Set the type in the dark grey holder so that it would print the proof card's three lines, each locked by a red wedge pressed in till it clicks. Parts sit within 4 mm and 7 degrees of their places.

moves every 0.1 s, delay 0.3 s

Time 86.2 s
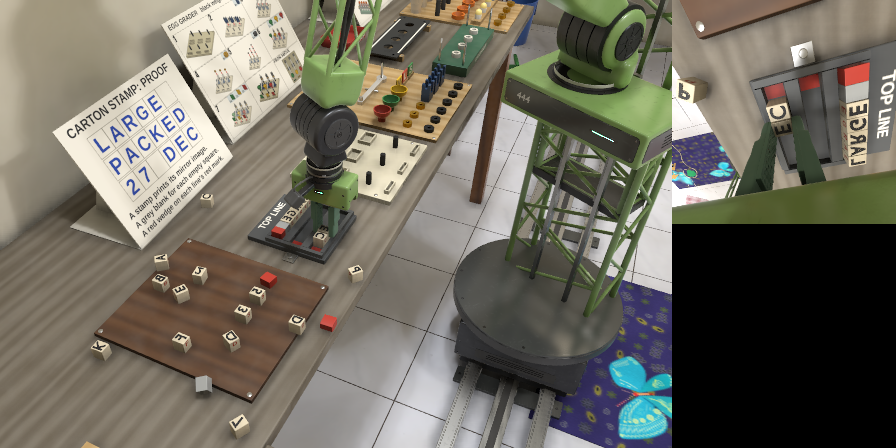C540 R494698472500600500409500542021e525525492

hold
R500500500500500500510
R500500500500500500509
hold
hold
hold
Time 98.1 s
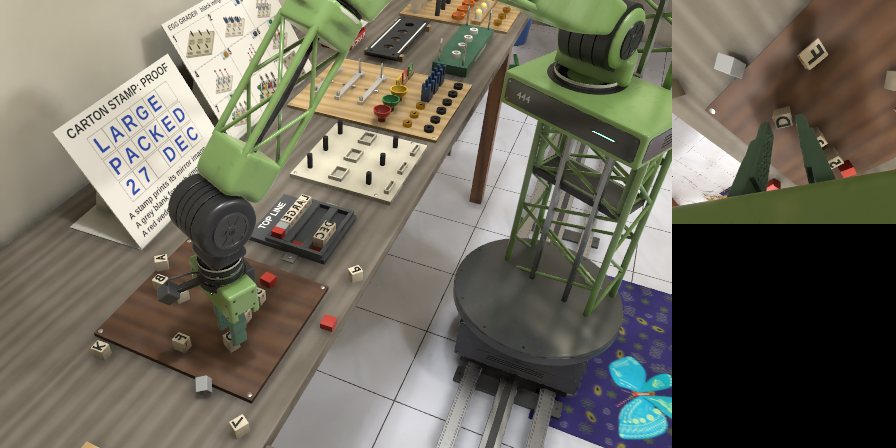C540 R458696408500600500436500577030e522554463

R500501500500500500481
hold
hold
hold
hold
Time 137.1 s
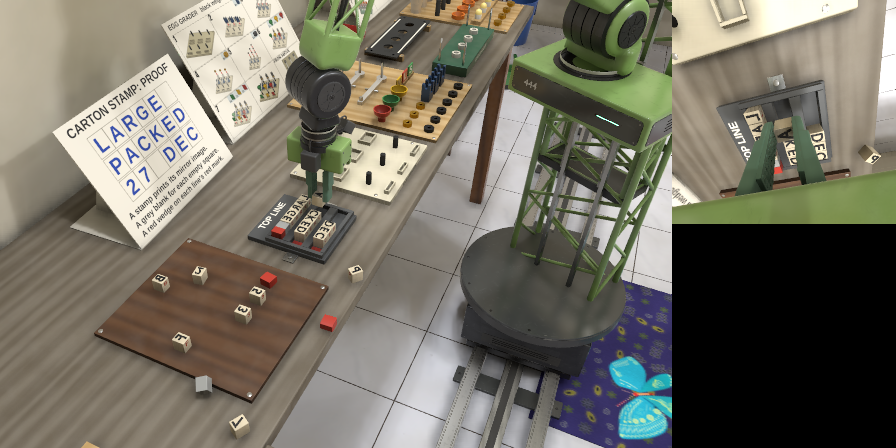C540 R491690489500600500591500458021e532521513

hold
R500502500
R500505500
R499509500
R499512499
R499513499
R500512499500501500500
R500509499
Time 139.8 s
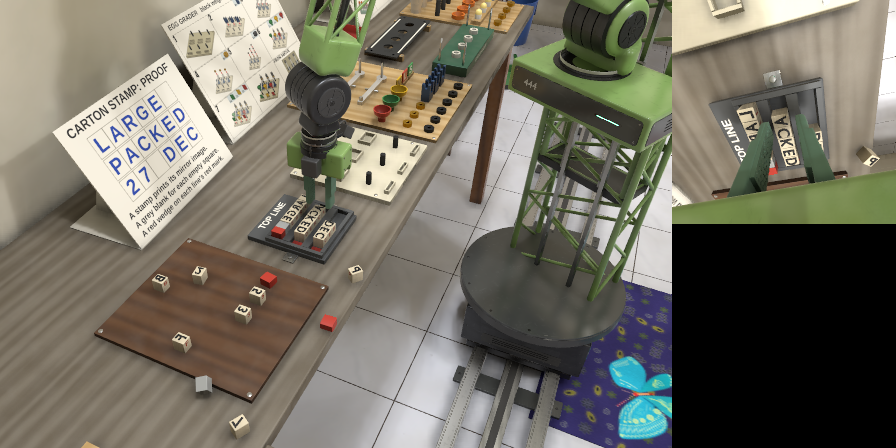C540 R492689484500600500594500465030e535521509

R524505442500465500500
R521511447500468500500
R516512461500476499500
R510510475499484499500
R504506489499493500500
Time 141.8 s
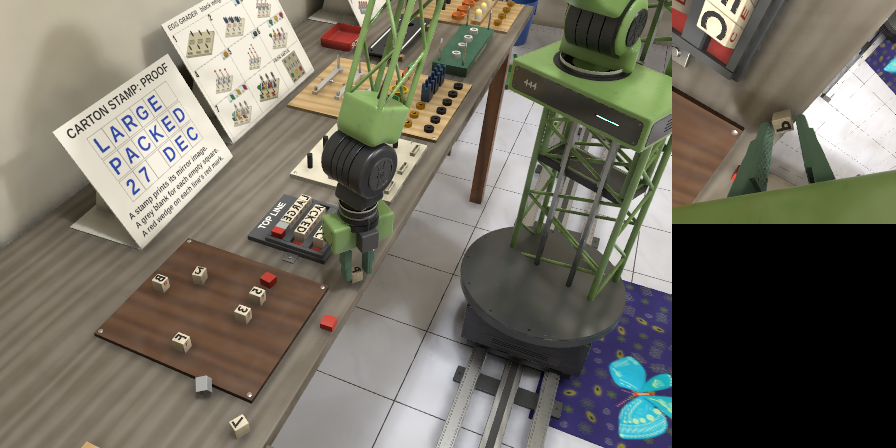C540 R508700446500600500590500545030e545534481

R500500500500500500481
hold
hold
hold
hold
hold
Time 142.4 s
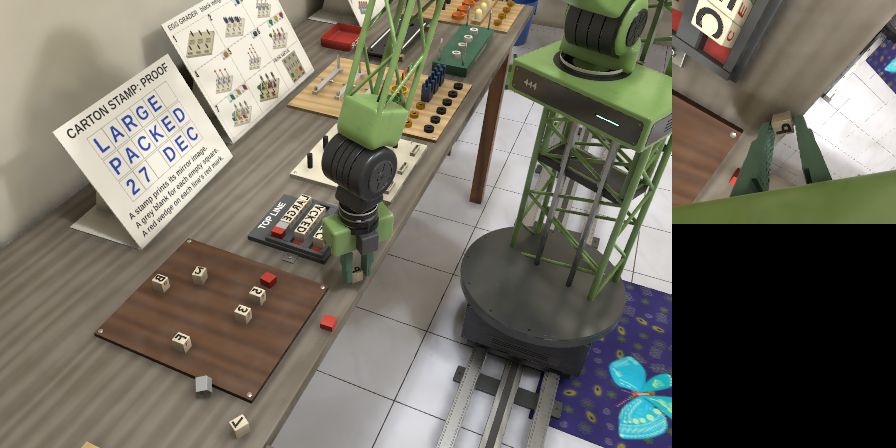C540 R508701446500600500590500545021e544534481

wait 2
R500494500
R500487501500499500500
R500476503500496500500
R498470507500490500500
R495470515500479500500
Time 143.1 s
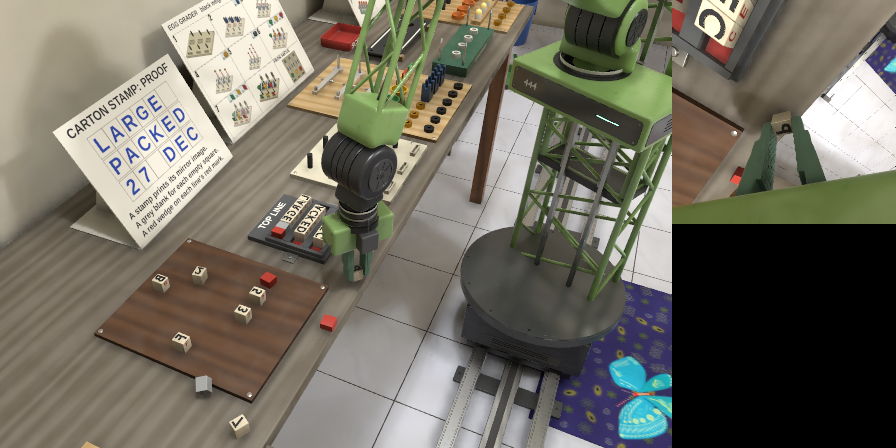C540 R508698446500600500589500545021e545532482

R492476523500468500500
R491484528500463500500
R492491528500463500500
R492496527500463499500
R491498527500463499500
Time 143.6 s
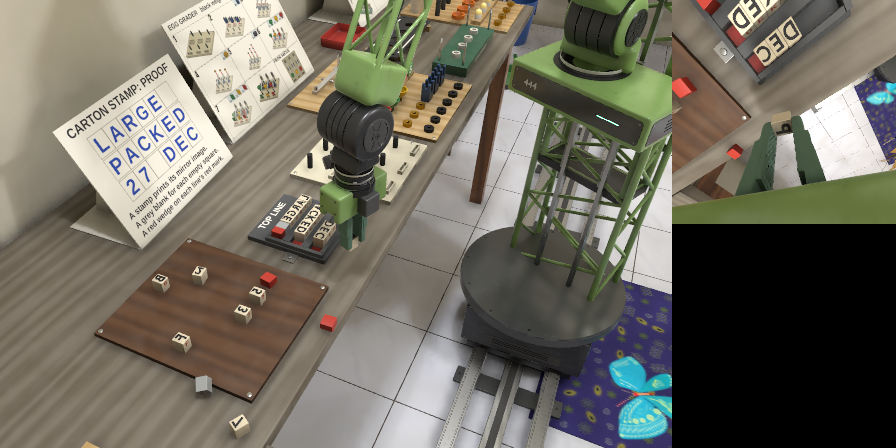C540 R505686454500600500567500574021e548523490

R491498528500463500500
R492499527500463501500
R492500527501463500500
R491502527501463500500
R491502527500462500500
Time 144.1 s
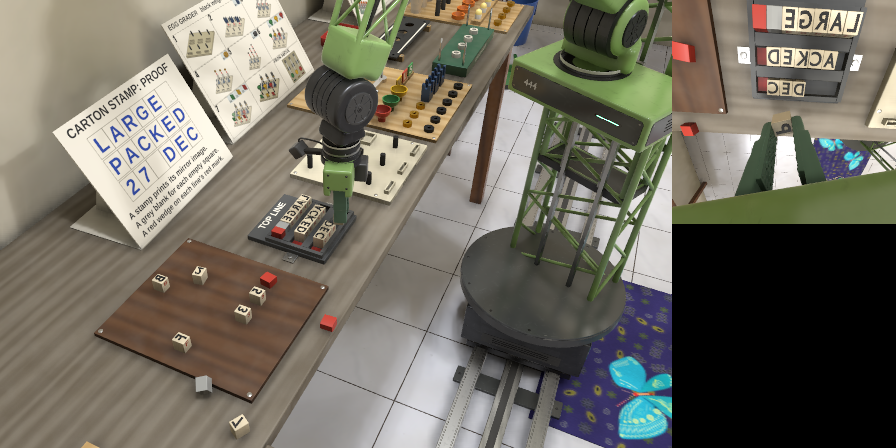C540 R500684469500600499498501600021e543518502

R492503528500463500500
R492505527500463500500
R491509527500463500500
R492511525500466500500
R494511520500473500500
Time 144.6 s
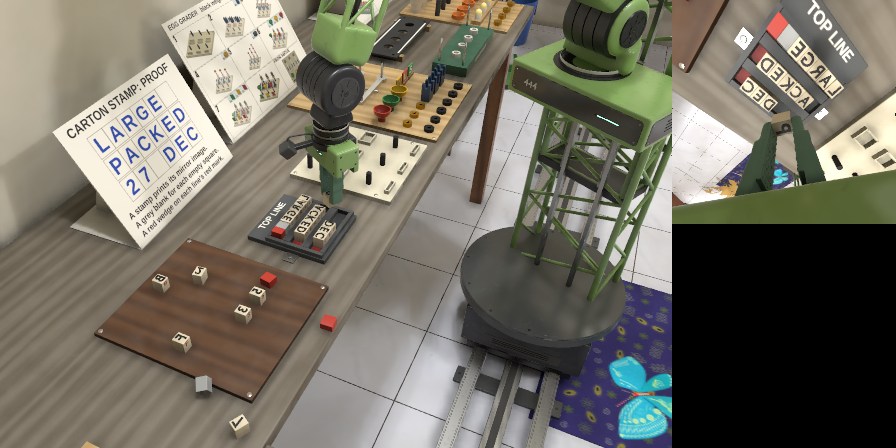C540 R496685483500600500441500580021e539517509

R496509513500482500500
R498505506501491501500
hold
R501500499500500500500
R500500500
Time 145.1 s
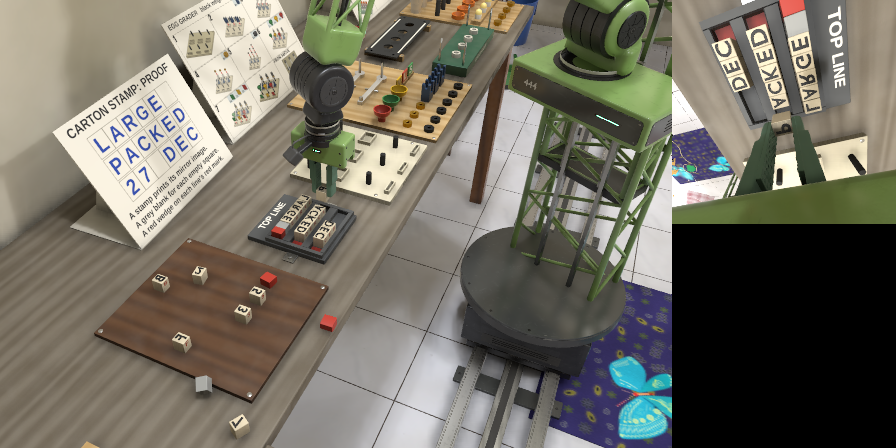C540 R493690493500600500409500542021e532520515

hold
hold
R500502500
R500504500
R500509499
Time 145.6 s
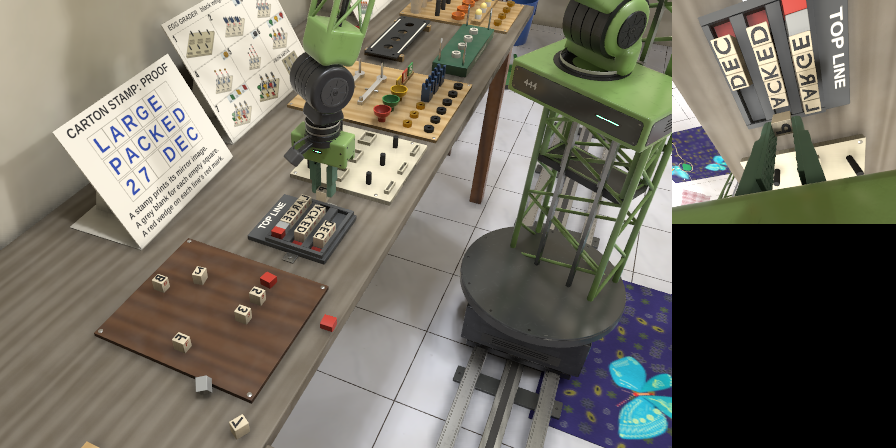C540 R493690493500600500409500542021e532520515

R500512499
R499514499
R499512499
R500509499
R500506500
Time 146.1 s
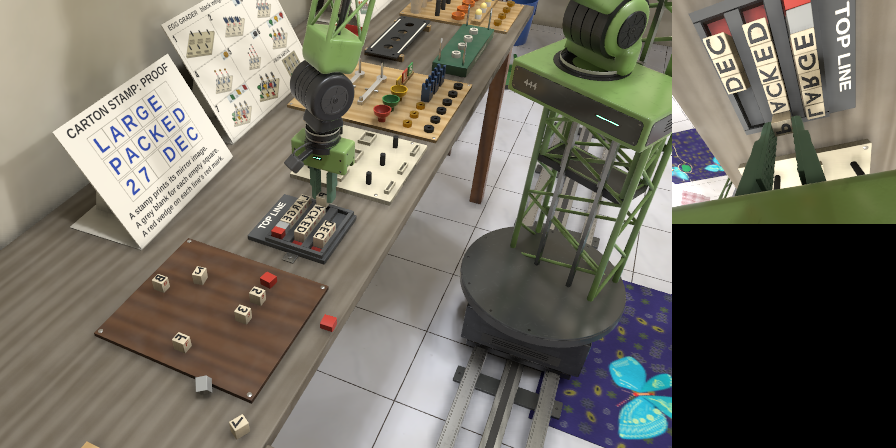C540 R493695493500600500409500542021e529524513

R500503500
hold
hold
hold
R500500500500500500510
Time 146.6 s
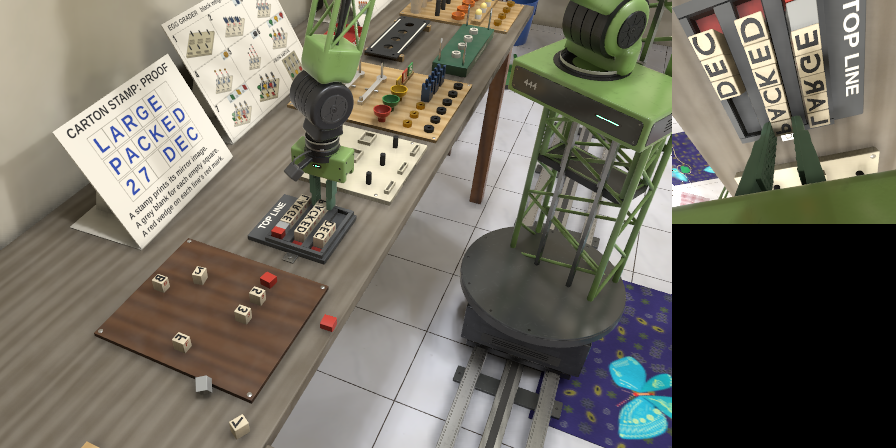C540 R493698492500600500409500542021e528526512

R500500500500500500509
hold
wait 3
R500494500
R500488499
R501480495498500500500
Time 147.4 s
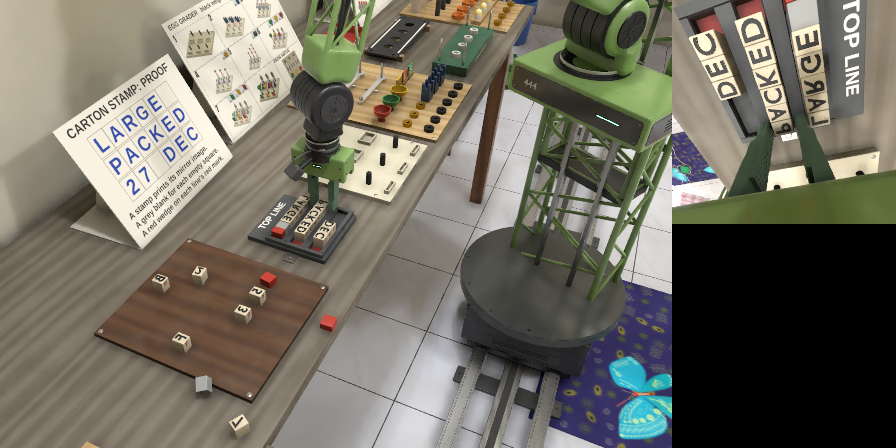C540 R493698492500600500409500542030e528526512

R501476489497499499500
R501478477494498498500
R502484465490498497500
R502489458488498497500
R503491455487498499500
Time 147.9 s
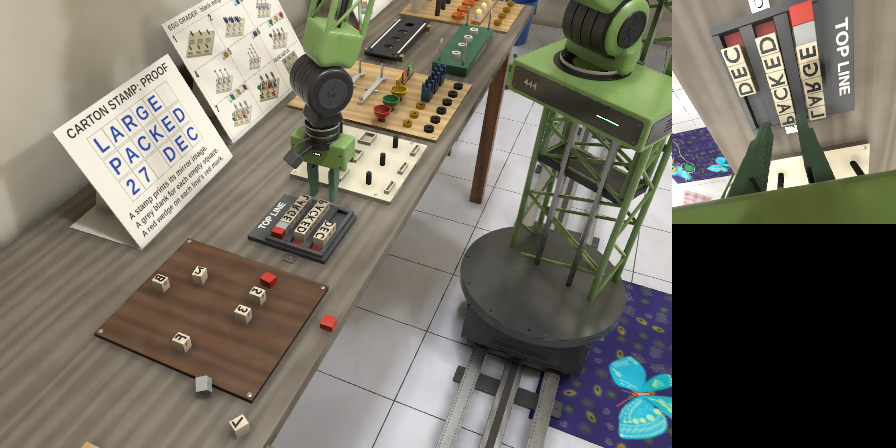C540 R493688487501600495409503541030e533520514

R503494453487498500500
R502495454487499502500
R501497457488500503500
R502498458489500504500
R502500459490500505500
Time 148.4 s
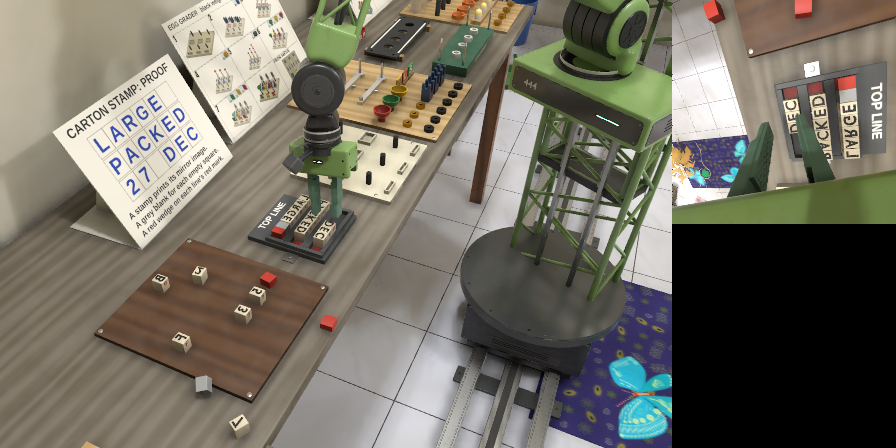C540 R495684464504596474408513536030e537520509

R501501463491500506500
R501502465493500506500
R501503466494501506500
R502505467494501506500
R501509470495502507500
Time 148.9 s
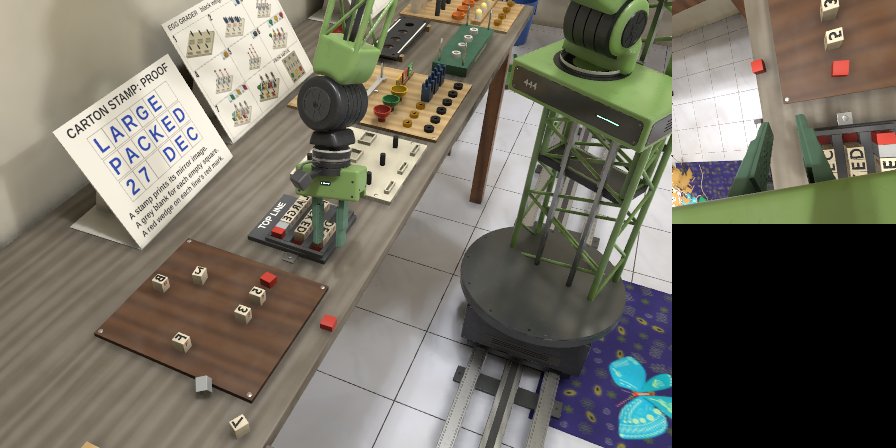C540 R496683443495591459407511534030e540522500

R500512471497502507500
R501513472497502506500
R500513476497501505500
R500512482498501504500
R500508490499501503500
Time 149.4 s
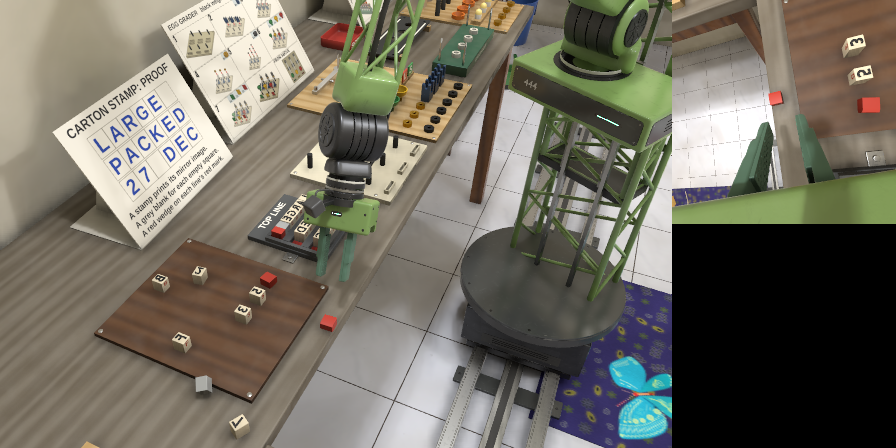C540 R497688428485587453407504536030e542527491

hold
hold
hold
hold
hold
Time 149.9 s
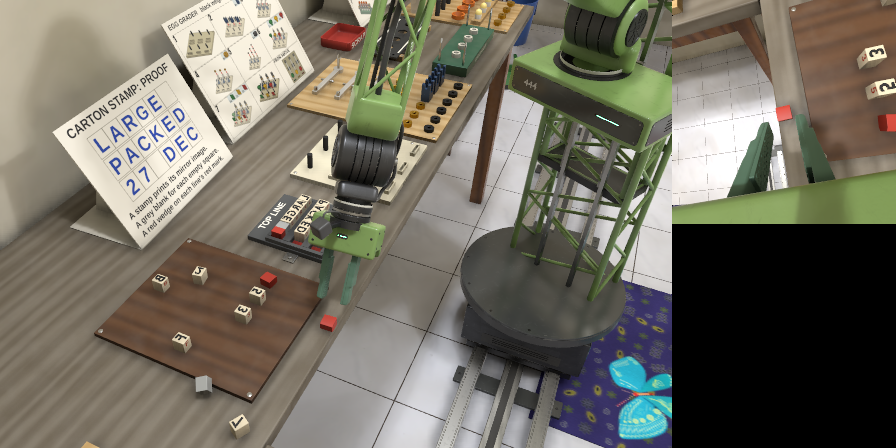C540 R497692422480585451407500537030e543532484

hold
R500503499500499500500
R500506498500497500500
R499510497500496500500
R498513497500496500500
R498516496
R498516496
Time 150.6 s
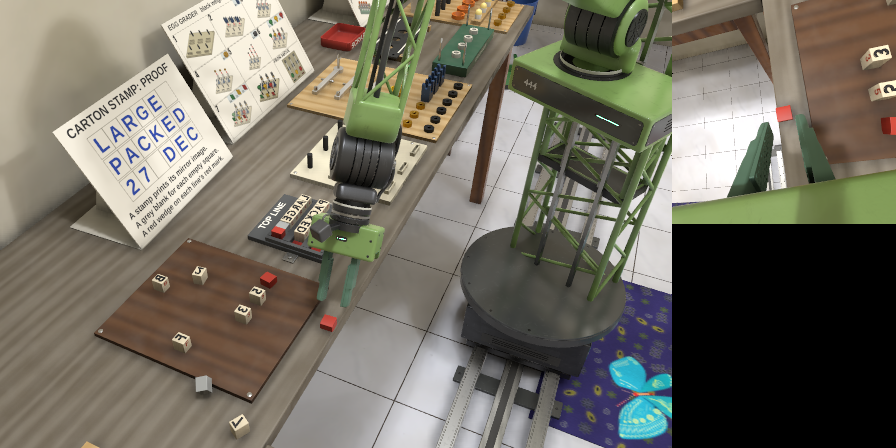C540 R497694421482585450406500534030e542534484

R499511497
R500507498
R500504499
hold
hold
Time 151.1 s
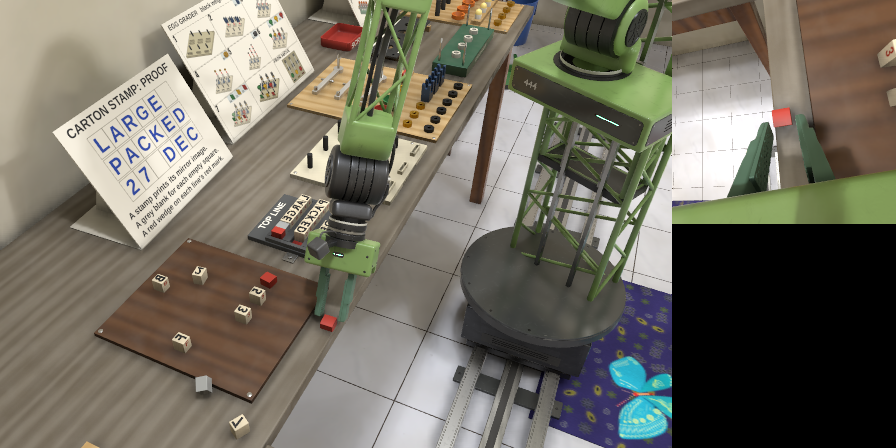C540 R496700420483585450405500532030e539540481

R500499500500500500481
hold
hold
hold
hold
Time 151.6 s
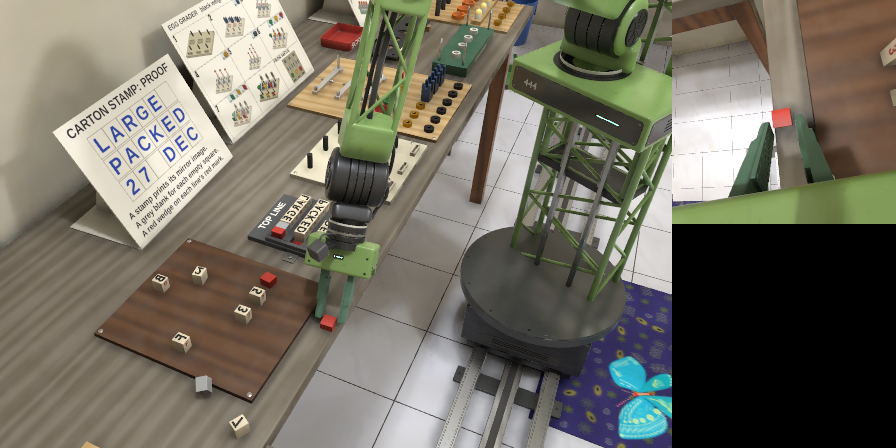C540 R496701419483585450405500532022e539540481

hold
R500495500
R500488500
R500477501500499499500
R499472503498498498500
R497473507495496496500
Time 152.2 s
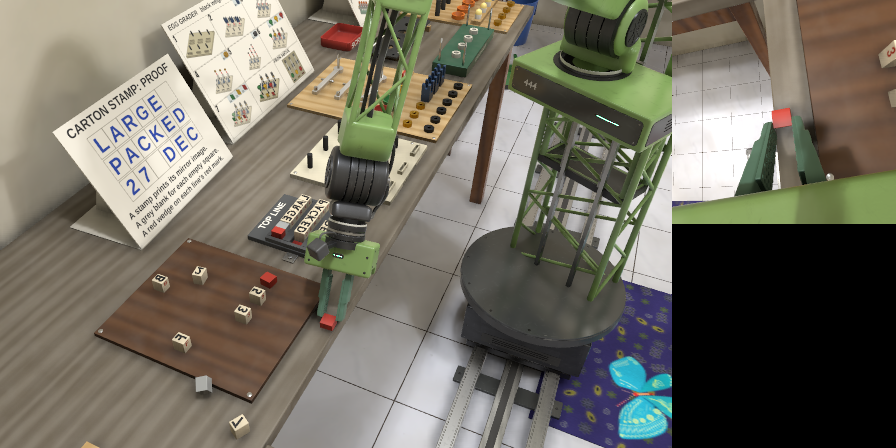C540 R496700419483585450405500532021e539540481

R497480510493494493500
R496484512493492491500
R497488514494491489500
R497493516495490487500
R496496516495490486500
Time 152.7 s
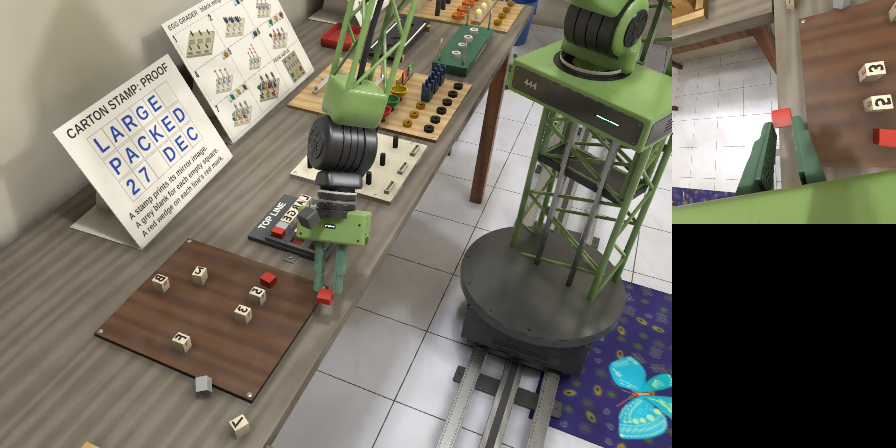C540 R495686423495581442403511524021e538531492

R496496516497489486500
R496496517501489485500
R496498518505489485500
R496498519508489484500
R496497520512488484500
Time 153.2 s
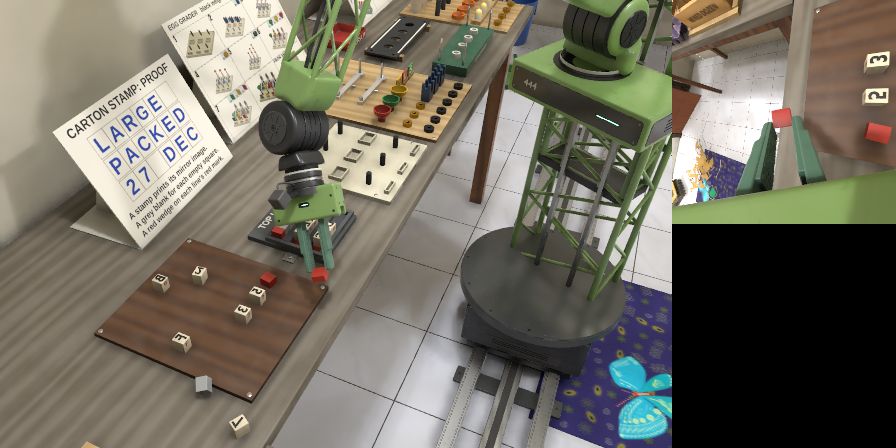C540 R493683432525576440406535505021e526536502

R495498521516488484500
R495498522522488486500
R494497524527488488500
R494497525532490491500
R493498525535491495500
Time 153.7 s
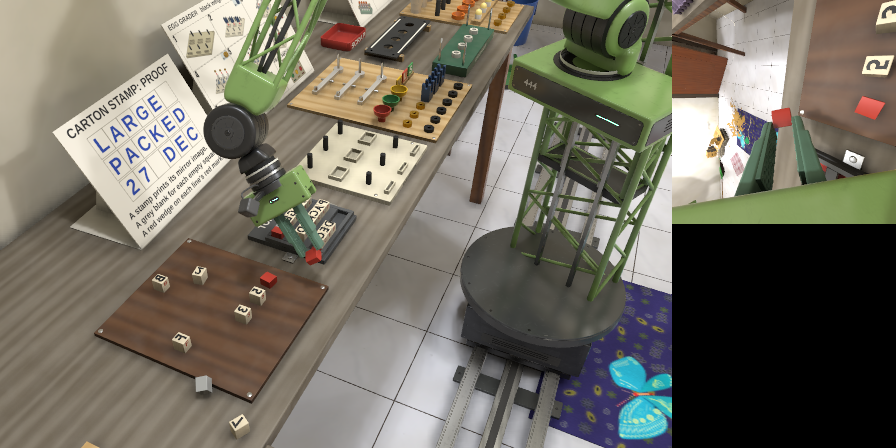C540 R490682443556576468419559500021e519545502

R493499524536492499500
R493500523537493503500
R493503523539494508500
R493505522539495512500
R493509520538496515500
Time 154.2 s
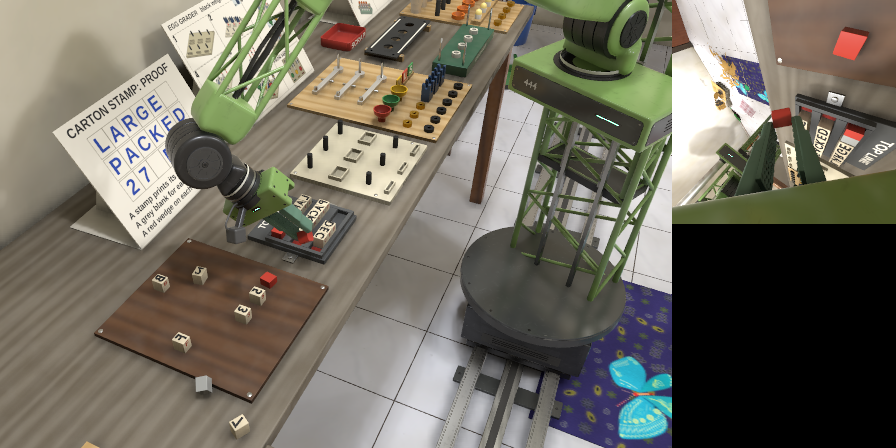C540 R486680457561575525421556526021e518557491

R493512519535496518500
R495512515528496515500
R497509510519497511500
R499506505510499506500
hold
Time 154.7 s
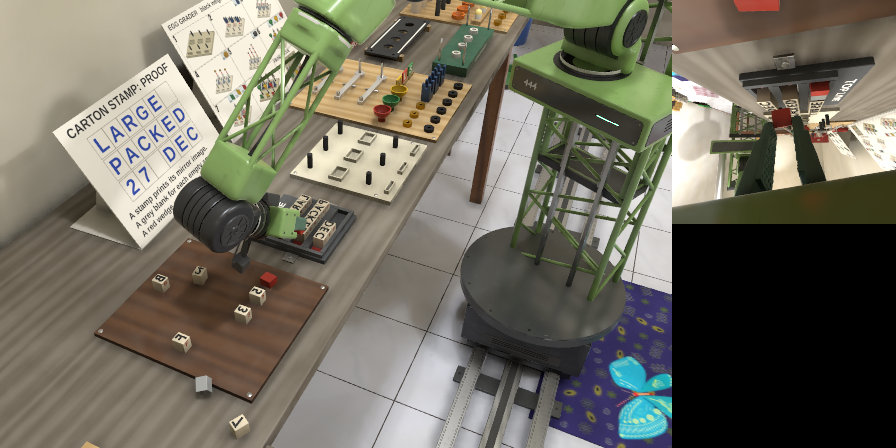C540 R482684467542559569411513543021e521568479

hold
R500500499500500500500
hold
hold
hold
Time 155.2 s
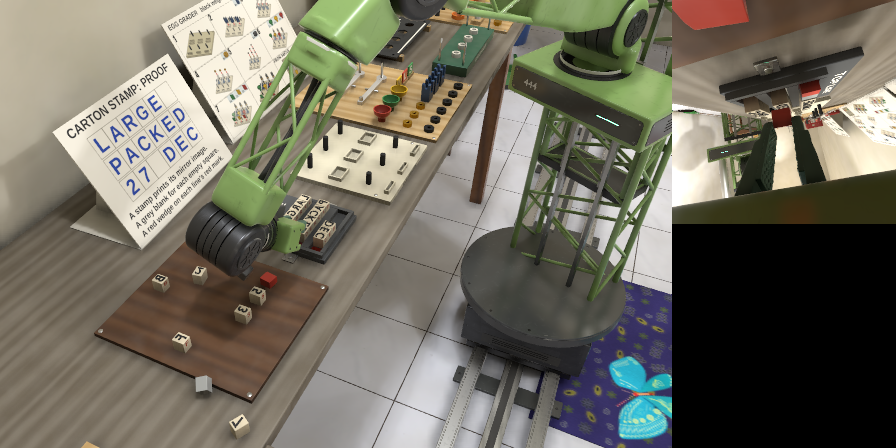C540 R481686469536553577410500543021e522573475

R500502500
R500504500
R500507500
R501509501
R501510501
R500509501
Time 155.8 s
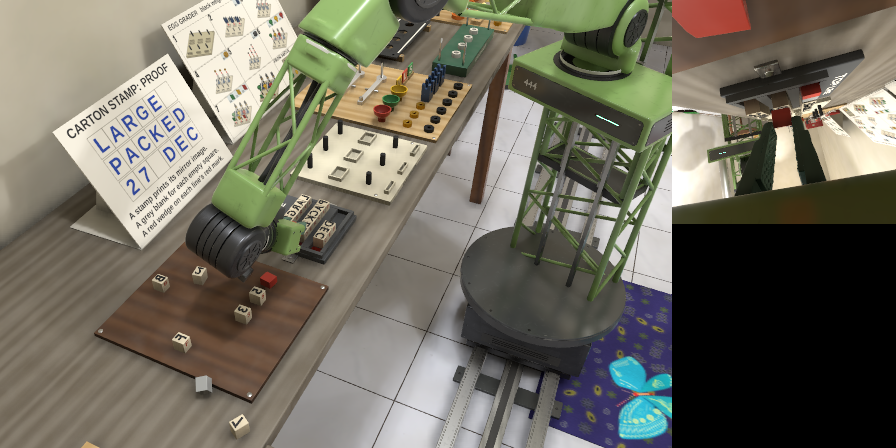C540 R481687469536553577410500543021e522575474

R500508500
R500508501
R501506500
R500505500
hold
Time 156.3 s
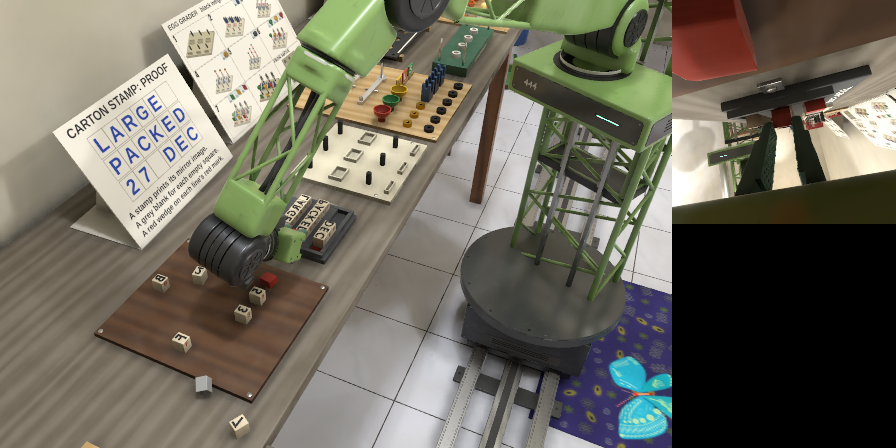C540 R482692469536553577410500543021e521577474

hold
hold
R500503500
R500505500
R500507500
R500509500
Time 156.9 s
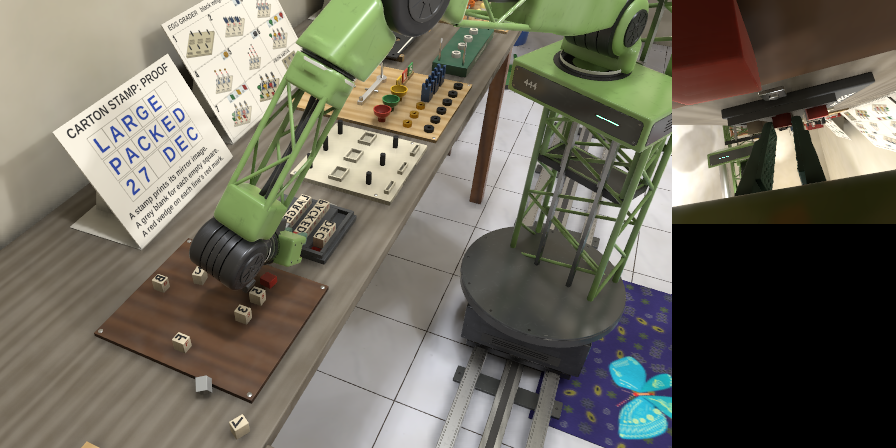C540 R482694469536553577410500543021e521579473

hold
hold
R500505500
R500503500
R500500500
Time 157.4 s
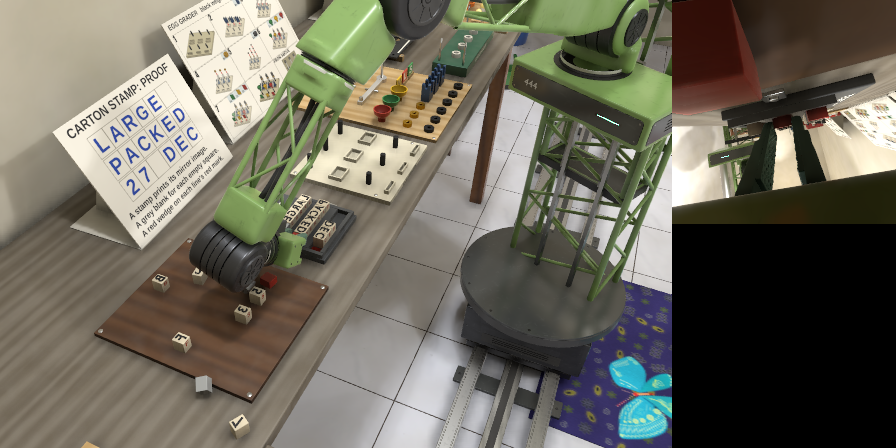C540 R482694469536552577410500543021e521580473

R500498500
R500497500
hold
hold
R500498499501499500510
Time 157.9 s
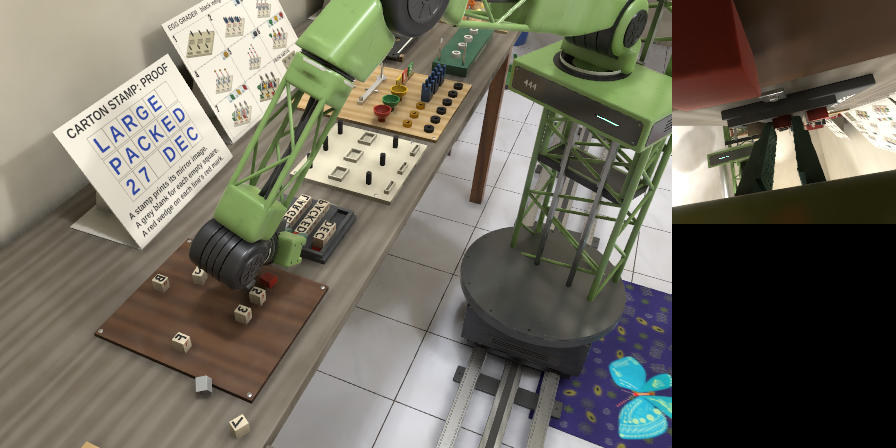C540 R482694469536553577410500543021e521579474

R500499499501499500509
R501501500500500500500
R500502501
hold
hold
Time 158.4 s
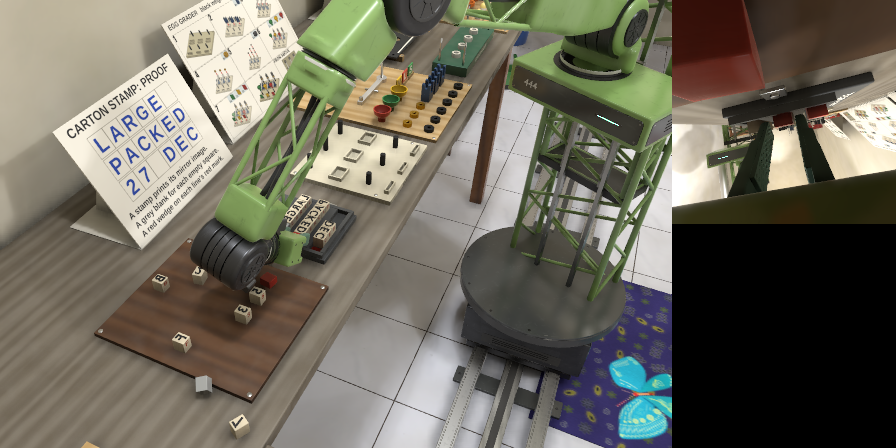C540 R482693469536553577409500542030e521578473

hold
hold
R500500500500500500481
hold
hold
hold
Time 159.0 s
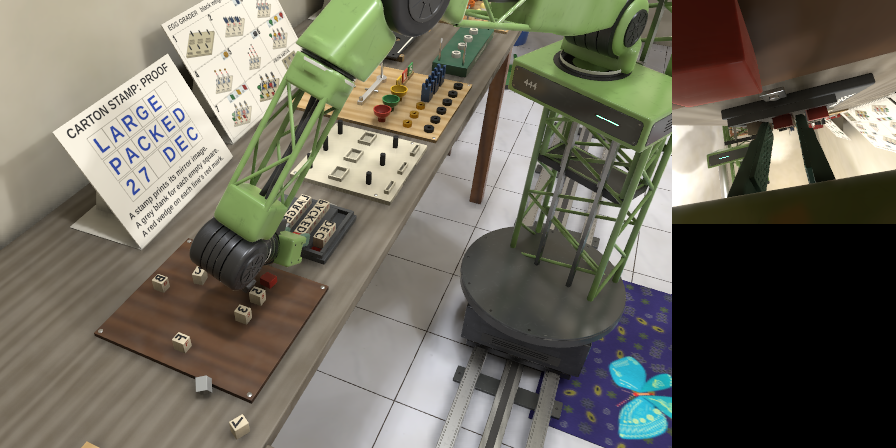C540 R482694469536553577409500542029e521579474

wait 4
R500502500
R500504500
R500506500
R500508500
hold
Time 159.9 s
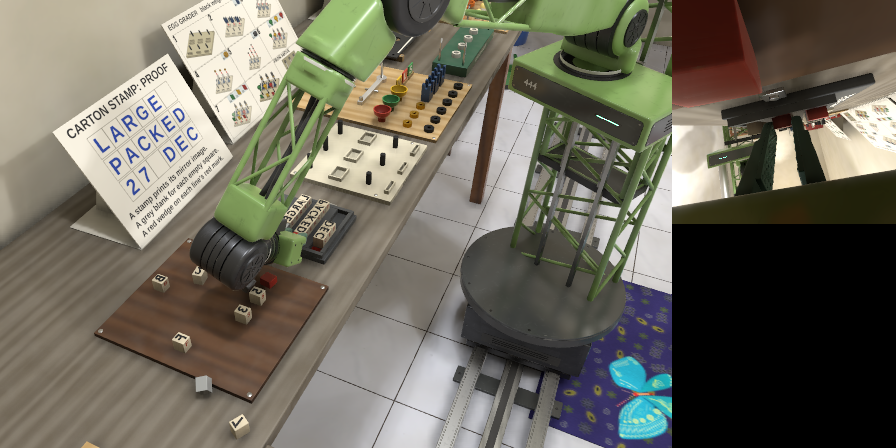C540 R482694469536553577409500542021e521579473

hold
R500505500
R501502500
R501500500
R501498500
hold
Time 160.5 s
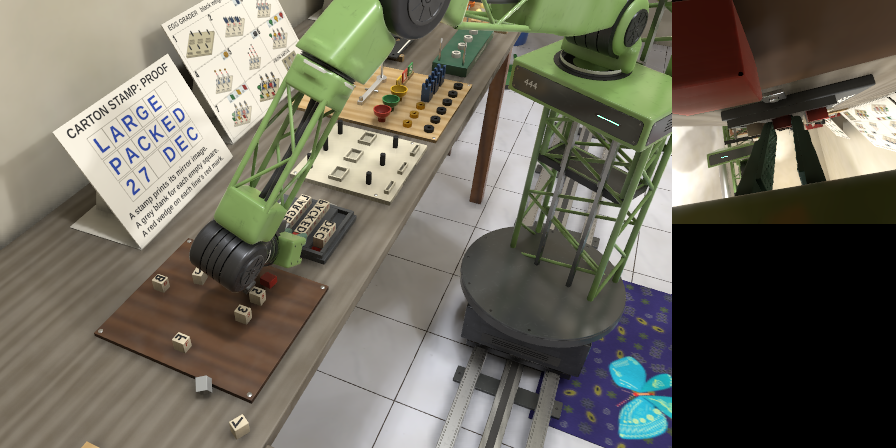C540 R482694469536552577409500542021e521579473

hold
hold
R500498499501500500510
R500499499501500500509
hold
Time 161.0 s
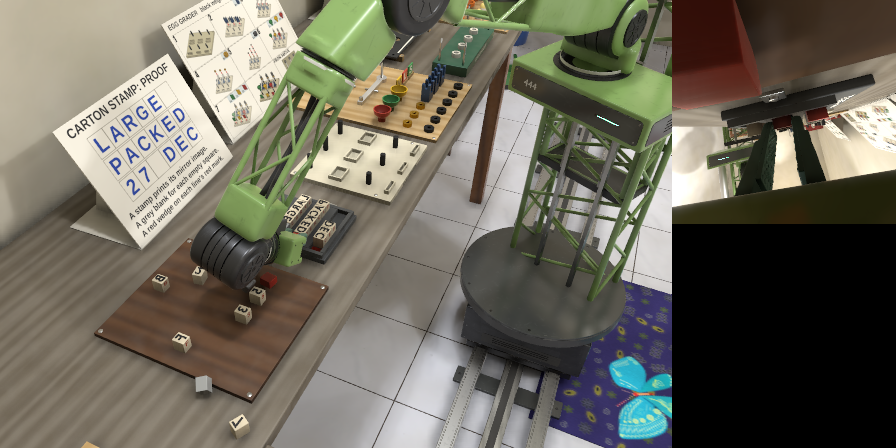C540 R482694469536554577409500542021e521578474

hold
hold
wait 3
R500495500
R500490500
R501483500
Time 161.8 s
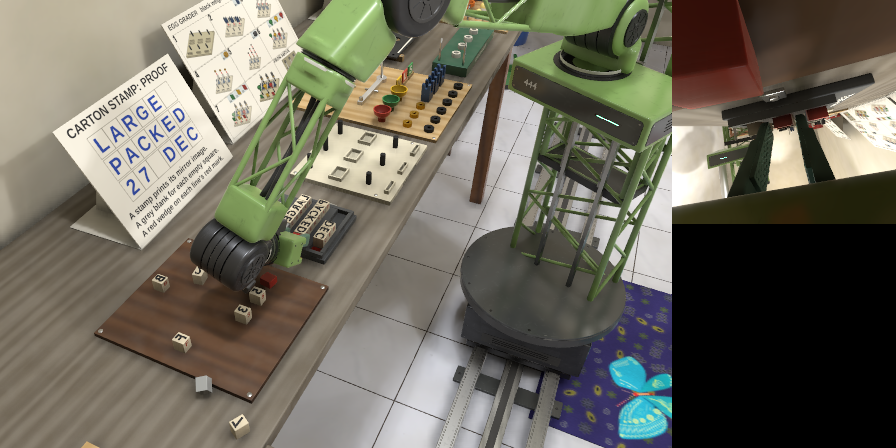C540 R482694469536553577409500542030e521579473

R500480500
R500481500
R500487501
R500494500
R500498500
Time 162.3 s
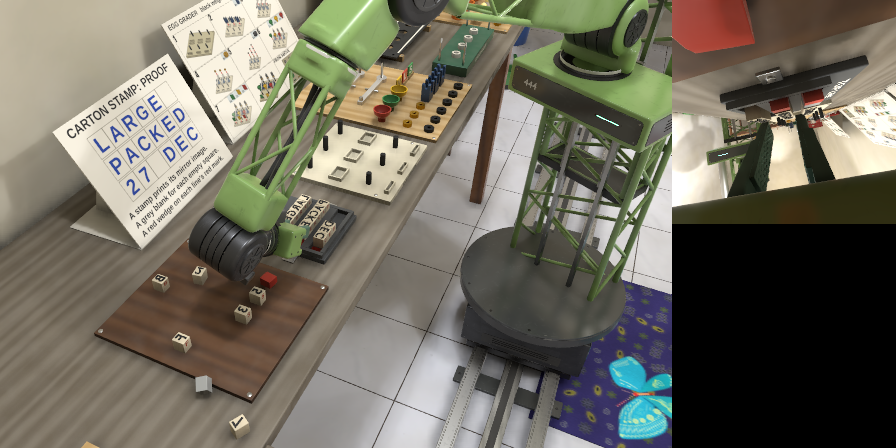C540 R482688469536553577409500542030e522574474

hold
hold
B502500500
B509504500
B521512500
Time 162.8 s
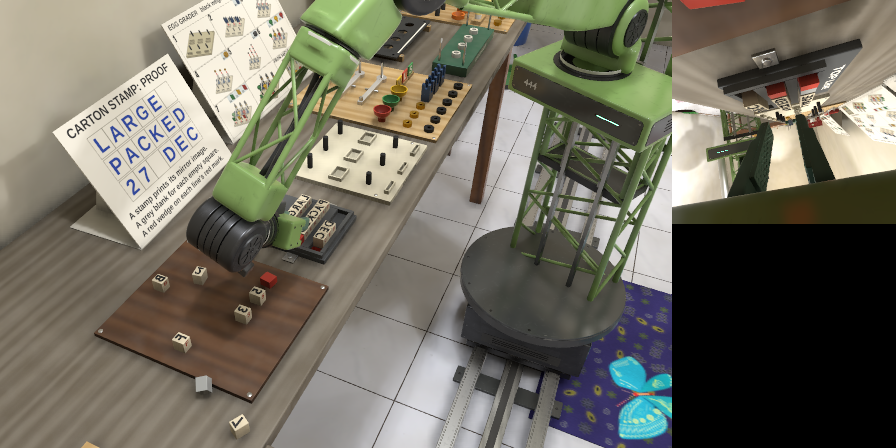C540 R482684469536553577409500542030e523571475

B533518500
B537518500
B529515500
B514508500
hold
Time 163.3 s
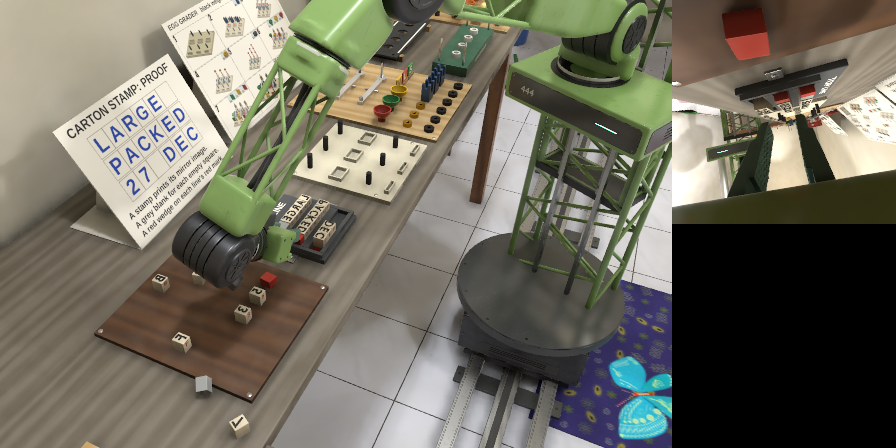C540 R476684457536553577409500542030e517571463

hold
hold
hold
hold
R497499492500502504500
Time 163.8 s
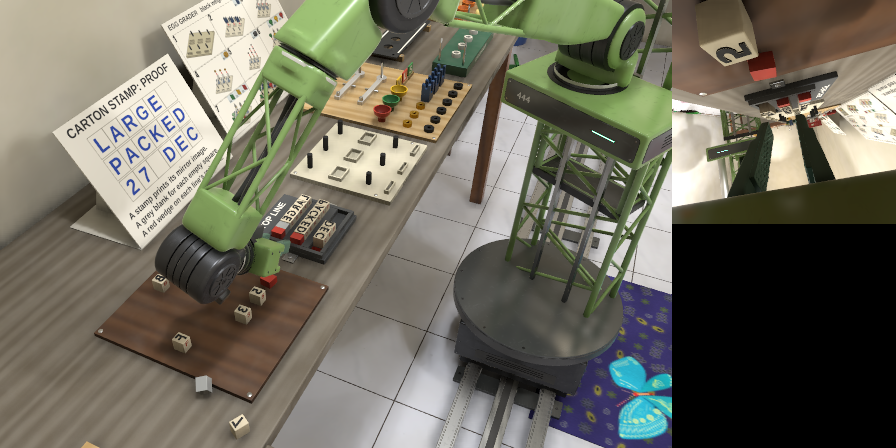C540 R474684454536553577409500542030e515572459

R493497481500505509500
R488494466499509515500
R484493455498512520500
R481493447498514524500
R479495444497516525500
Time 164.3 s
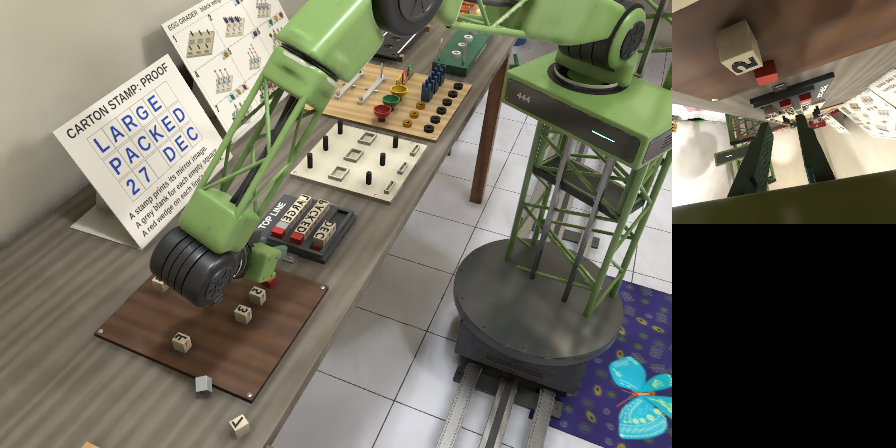C540 R471683446534558574413489549030e517573457

R479498442496518524500
R478500441495519524500
R478505441495519523500
R478508441494519522500
R480515445494519519500
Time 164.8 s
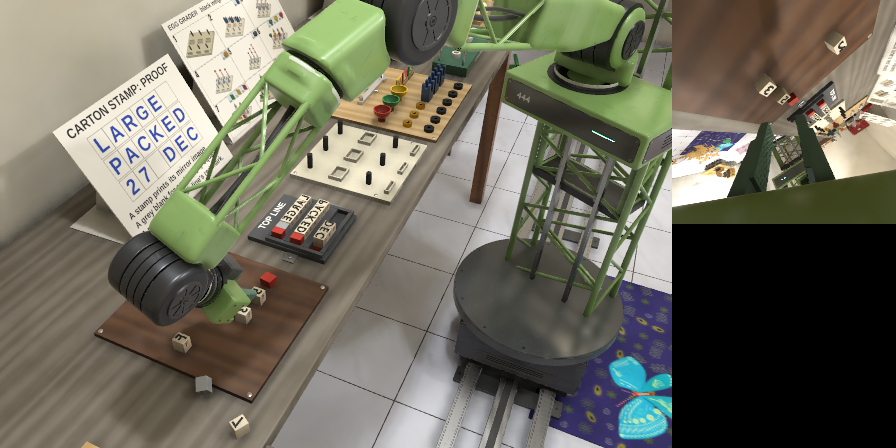C540 R462680419527574562439463570030e519579451

R482520452494517517500
R486520465495513512500
R491515478497508508500
R495509490
R499504496499501501500
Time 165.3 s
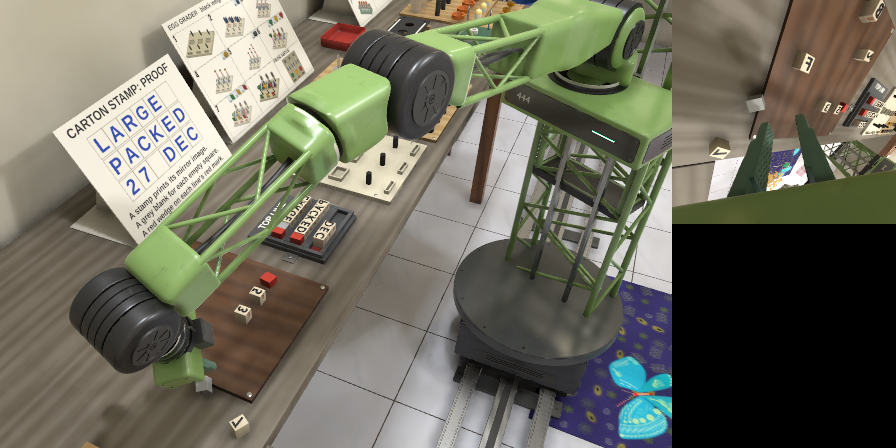C540 R452687391517587547481456588030e520602442

hold
hold
R500500500
hold
hold
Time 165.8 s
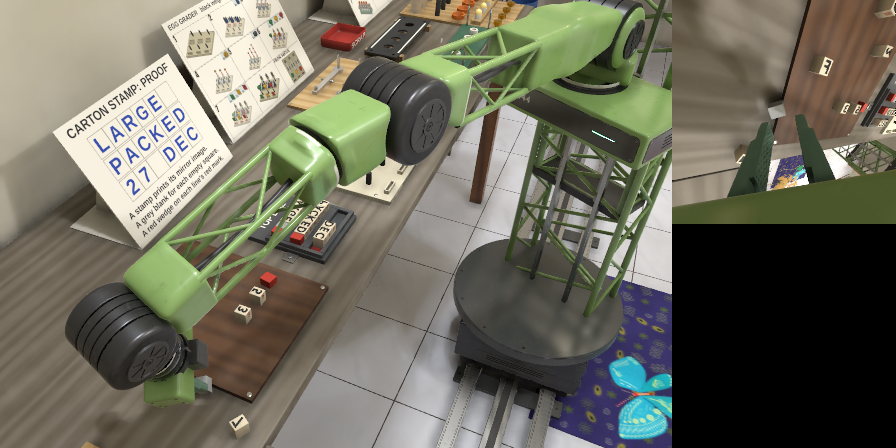C540 R451689387515589544487458590030e520611440

R500502500500499500500
R500504499
R500509500500498499500
R501514502
R501516504
